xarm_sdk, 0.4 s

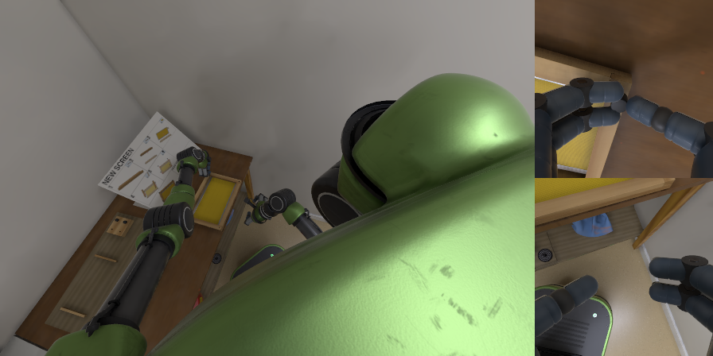R 334 -142 911, 58 3 -82, 33 -92 20, 40, tips 0 -29 130, 12 28 130, -12 28 131. L 674 -77 836, -2 3 -100, 73 -68 -3, 3, tips 0 10 129, 12 -9 130, -12 -10 131. Base. Head -37 62. Camera 84 -40 1688, 37 -28 -88, -60 -80 0
right.set_servo_cartesian([334.1, -141.6, 910.6, 166.4, -32.8, 27.3])
right.set_gripper_position(269)
right.move_thumb(0.0, -29.4, 129.6)
right.move_index(11.5, 27.6, 130.3)
right.move_middle(-11.5, 27.5, 130.7)
left.set_servo_cartesian([674.1, -76.9, 836.3, -178.0, -0.2, 46.9])
left.set_gripper_position(18)
left.move_thumb(0.0, 10.4, 128.8)
left.move_index(11.5, -8.9, 130.2)
left.move_middle(-11.5, -9.7, 130.5)
base.move(0.0, 0.0, 0.0)
head.move(-36.9, 62.0)

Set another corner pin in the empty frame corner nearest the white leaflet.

right.set_servo_cartesian([334.0, -141.5, 910.6, 166.3, -32.8, 27.4])
right.move_thumb(0.0, -29.3, 129.7)
right.move_index(11.5, 27.2, 130.0)
right.move_middle(-11.5, 27.8, 130.8)
left.set_servo_cartesian([673.5, -76.4, 833.2, -178.0, -0.2, 46.9])
left.set_gripper_position(2)
left.move_thumb(0.0, 7.6, 127.5)
left.move_index(11.5, -6.9, 128.8)
left.move_middle(-11.5, -6.7, 129.1)
